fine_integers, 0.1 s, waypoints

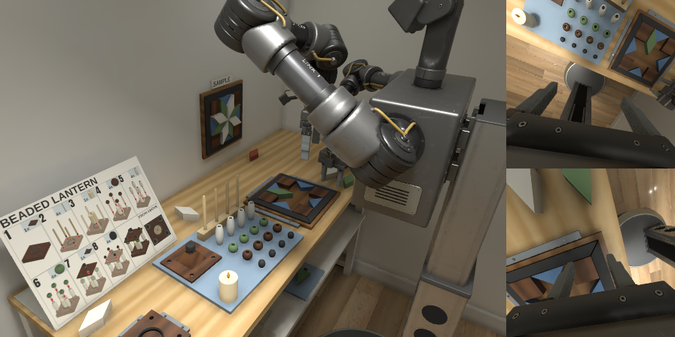R 338 -283 69, 0 0 -100, -99 13 0, 55. L 299 58 353, 0 0 -100, 18 -98 0, 110. Base. Camera -61 939 779, 47 -75 -47, -84 -54 3
33772,-28267,6906,20702,-23591,2,5531,29890,5833,35260,-31260,-2820,-26,11000,0,0,0

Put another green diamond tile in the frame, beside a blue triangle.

31176,-40793,6853,18775,-25155,-77,5531,29881,5942,35315,-31257,-2760,9,11000,-1,-1,4
